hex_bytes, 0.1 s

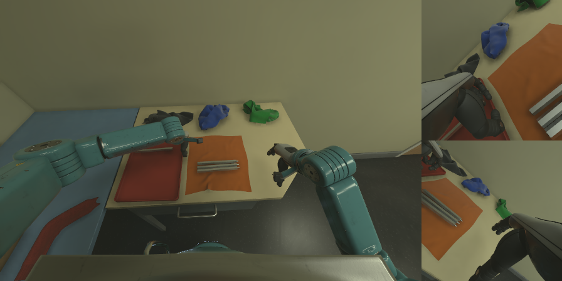R 223 475 260, 0 100 0, 0 0 100, 96, tips 15 -12 123, 21 106 124, 4 106 125. L -112 572 394, 2 98 -19, 8 -19 -98, 14, tips 17 -26 107, 17 -67 107, 6 -44 74. Base. Head 0 52. Camera 1428, 0 78 62, 100 0 0

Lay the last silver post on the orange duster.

8008008008008008000008008008008008008008008008007397C07F684C7FB802D9F800800800800800800800800800800800800800800
